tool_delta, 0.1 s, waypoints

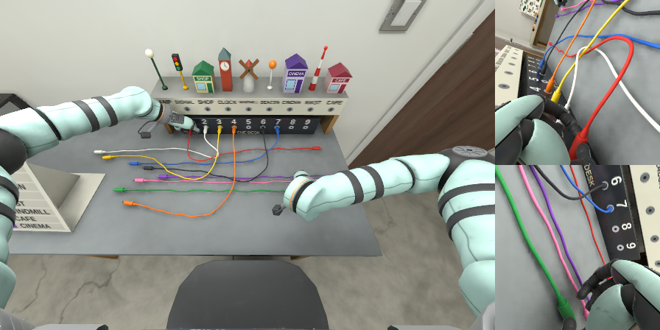R 183 487 227, 42 91 0, 0 0 100, 15, tips 14 20 91, 14 58 92, 6 36 62. L -218 467 460, 1 93 37, -100 0 1, 2, tips 16 -28 90, 17 -48 92, 6 -38 52. Base. Head 0 46. Camera 500, 0 83 55, 100 0 0

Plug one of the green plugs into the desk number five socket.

R505499511499500500497t501502500i501495500m500500499 L498501501500501500498t501490495i501509495m500500500 B500500500 E501500
